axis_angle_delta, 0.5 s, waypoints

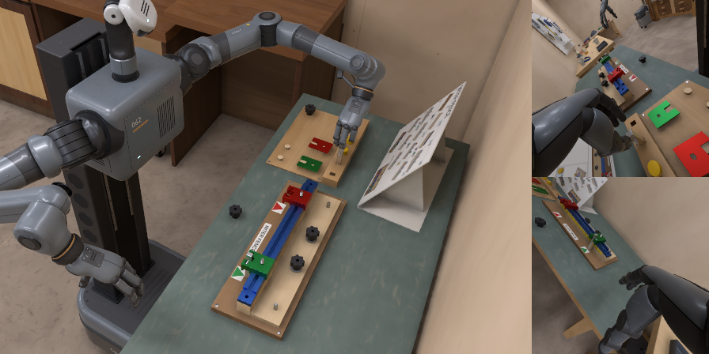R 338 -421 182, 0 0 -100, 91 42 0, 96, tips 17 -13 122, 29 106 123, 6 107 125, -18 107 121. L 528 381 113, 0 0 -100, -8 100 0, 27, tips 16 -25 124, 25 -68 125, 6 -68 125, -13 -40 67. Camera 907 -858 1179, -32 64 -70, 86 50 6

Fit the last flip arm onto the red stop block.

right position: 0.0 0.0 0.0; thumb: 0.0 0.0 0.0; index: 0.0 0.0 0.0; middle: 0.0 0.0 0.0; ring: 0.0 0.0 0.0
left position: 0.0 0.0 -3.2; gripper: 2.7; thumb: 0.0 0.0 0.0; index: 0.0 0.0 0.0; middle: 0.0 0.0 0.0; ring: 0.0 0.0 0.0
